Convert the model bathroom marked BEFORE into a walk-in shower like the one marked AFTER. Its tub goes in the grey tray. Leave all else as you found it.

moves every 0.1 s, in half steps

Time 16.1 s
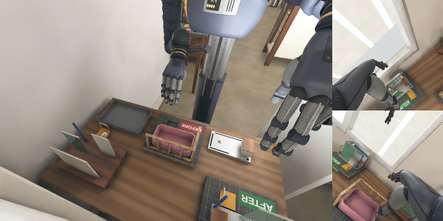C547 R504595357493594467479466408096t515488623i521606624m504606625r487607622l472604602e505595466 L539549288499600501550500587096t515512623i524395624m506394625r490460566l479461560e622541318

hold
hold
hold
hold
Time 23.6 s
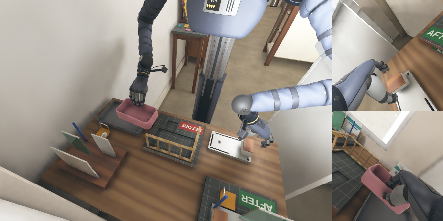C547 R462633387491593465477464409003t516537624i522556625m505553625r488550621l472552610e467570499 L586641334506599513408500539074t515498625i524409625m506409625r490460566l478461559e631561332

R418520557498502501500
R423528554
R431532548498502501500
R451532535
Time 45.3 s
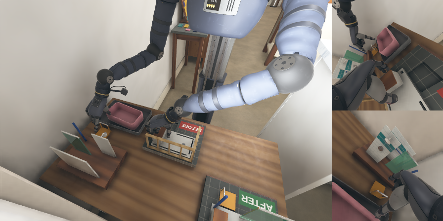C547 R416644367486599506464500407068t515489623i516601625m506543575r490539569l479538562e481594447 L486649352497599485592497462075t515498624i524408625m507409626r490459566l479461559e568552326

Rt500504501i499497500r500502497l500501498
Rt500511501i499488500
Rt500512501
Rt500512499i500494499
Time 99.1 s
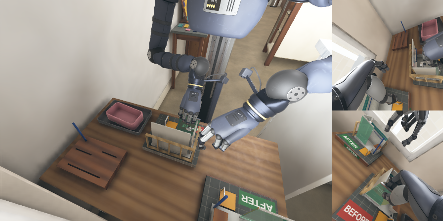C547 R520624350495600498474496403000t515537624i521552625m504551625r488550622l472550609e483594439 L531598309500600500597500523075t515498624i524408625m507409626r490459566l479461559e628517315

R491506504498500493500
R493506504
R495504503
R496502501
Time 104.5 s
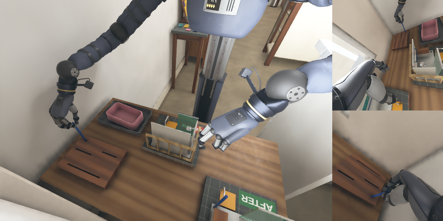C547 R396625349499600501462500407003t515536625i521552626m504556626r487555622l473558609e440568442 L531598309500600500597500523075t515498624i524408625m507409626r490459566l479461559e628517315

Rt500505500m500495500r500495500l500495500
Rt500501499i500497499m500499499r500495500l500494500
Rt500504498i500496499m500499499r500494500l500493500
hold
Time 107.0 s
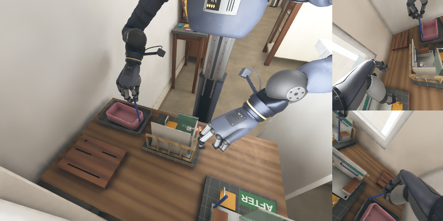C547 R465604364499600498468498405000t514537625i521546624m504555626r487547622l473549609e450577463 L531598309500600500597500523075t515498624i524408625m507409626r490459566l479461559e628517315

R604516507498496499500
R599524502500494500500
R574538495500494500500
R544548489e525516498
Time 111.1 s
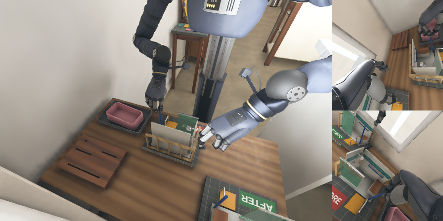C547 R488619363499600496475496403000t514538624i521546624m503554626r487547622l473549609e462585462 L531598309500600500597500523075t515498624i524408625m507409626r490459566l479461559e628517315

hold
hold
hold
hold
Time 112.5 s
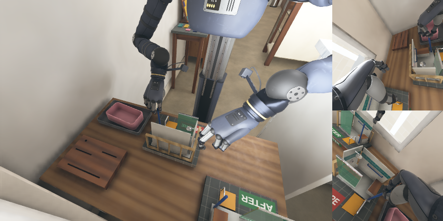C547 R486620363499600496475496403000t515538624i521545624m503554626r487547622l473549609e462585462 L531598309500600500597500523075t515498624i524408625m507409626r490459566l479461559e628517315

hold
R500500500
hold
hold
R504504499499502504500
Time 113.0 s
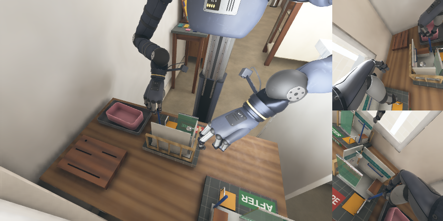C547 R486621363499600496475496403000t515538624i521546624m503554626r487547622l473549609e462585462 L531598309500600500597500523075t515498624i524408625m507409626r490459566l479461559e628517315

R508506500498502506500
R512508501500502506500
R510508501500502506500
R506506502
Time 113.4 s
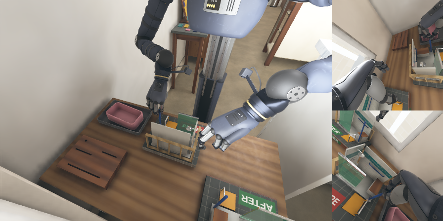C547 R488623363494600496474494404000t514538624i521546624m503554626r487547622l473549609e465587462 L531598309500600500597500523075t515498624i524408625m507409626r490459566l479461559e628517315

R502502501499500502500
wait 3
Rt500503499m500498499
Rt500501500m500499500
Rt500498500i500502501m500502500r500502500l500502500
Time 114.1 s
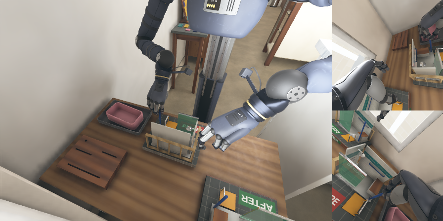C547 R488623363494600496474494404000t514537625i521545624m503555626r487547622l473549609e465587462 L531598309500600500597500523075t515498624i524408625m507409626r490459566l479461559e628517315

Rt500497500i500503501m500503500r500503500l500503500
Rt500496500i500506502m500505500r500505500l499505500
Rt501493500i501513501m500508500r500514501l499513501
Rt501485500i501523500m500513499r499524502l499517500
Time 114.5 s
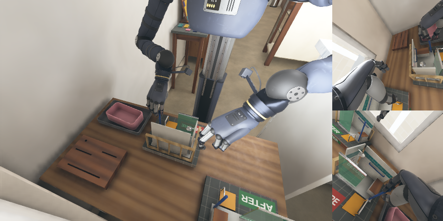C547 R488623363494600496474494404011t515532625i521553626m503562626r487556622l472558610e465587462 L531598309500600500597500523075t515498624i524408625m507409626r490459566l479461559e628517315

Rt501484500i501531498m501517499r500518500l500521500
Rt500490500i499519499m501512499r501509499
Ri499507500m501506500r501506498l501510499
Rr500505499
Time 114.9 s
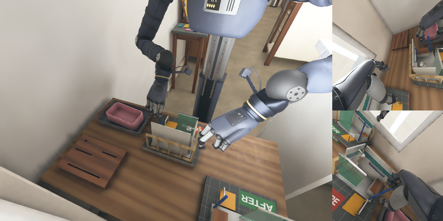C547 R488623363494600496474494404042t515519625i521577624m504575625r488570622l472575609e465587462 L531598309500600500597500523075t515498624i524408625m507409626r490459566l479461559e628517315

Rm500499500l500502500
hold
hold
R499480502t500496500i500503500m500504500r500504500l500504500
R499458502t500490500i500509500m500510500r500510500l501507500
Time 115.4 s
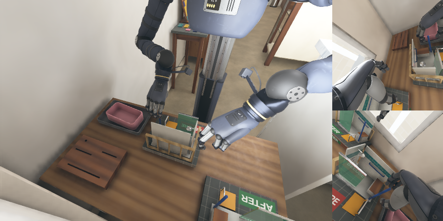C547 R488621363494600496474494404041t515519625i521575625m504575625r487575621l472578609e465587462 L531598309500600500597500523075t515498624i524408625m507409626r490459566l479461559e628517315

R498446501
R491446502l500504500
R469444506l499503500
R447446513
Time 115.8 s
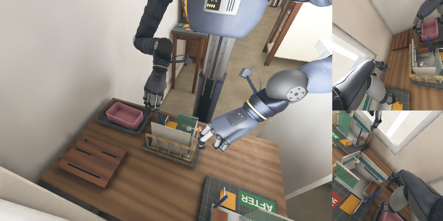C547 R485610363494600496474494404059t515510625i521584625m504584625r487585621l473585609e462585460 L531598309500600500597500523075t515498624i524408625m507409626r490459566l479461559e628517315

R433452517e441460517
R431462519e444456524
R444472516
R464482511
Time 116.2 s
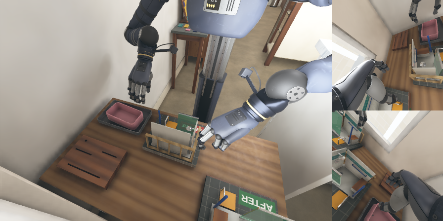C547 R472601367494600496474494404060t515510625i521584625m504584625r487585621l472587609e451577464 L531598309500600500597500523075t515498624i524408625m507409626r490459566l479461559e628517315

R484492504
hold
R500500500
hold
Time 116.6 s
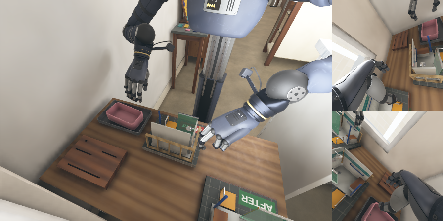C547 R470600367494600496474494404060t515510625i521584625m504584625r487585621l472587609e450576465 L531598309500600500597500523075t515498624i524408625m507409626r490459566l479461559e628517315

hold
hold
hold
hold
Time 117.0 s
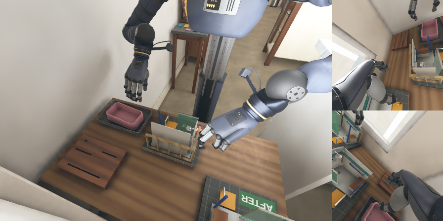C547 R470600367494600496474494404060t515510625i521584625m504584625r487585621l472587609e450576465 L531598309500600500597500523075t515498624i524408625m507409626r490459566l479461559e628517315

hold
hold
hold
hold
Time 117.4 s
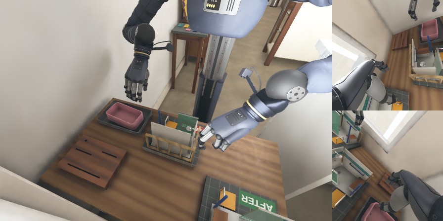C547 R470600367494600496474494404060t515510625i521584625m504584625r487585621l472587609e450576465 L531598309500600500597500523075t515498624i524408625m507409626r490459566l479461559e628517315

hold
hold
hold
hold
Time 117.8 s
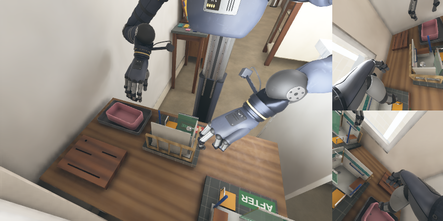C547 R470600367494600496474494404060t515510625i521584625m504584625r487585621l472587609e450576465 L531598309500600500597500523075t515498624i524408625m507409626r490459566l479461559e628517315

done
